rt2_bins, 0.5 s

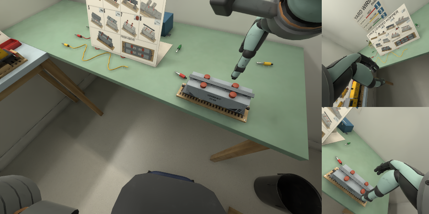R 459 -100 1024, 4 3 -100, 94 -33 3, 70, tips 13 -3 105, 18 80 106, 4 81 106. L 374 433 1148, 0 0 -100, -98 -20 0, 29, tips 13 -18 105, 18 -60 106, 4 -60 106. Base. Camera 226 17 1200, 47 14 -87, 18 -98 -6

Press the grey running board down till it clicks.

0 127 128 129 128 128 128 32 128 128 128 128 128 128 128 128 128 128 128 128 128 128 128 161 128 128 128 128 128 128 128 128 128 128 128 128
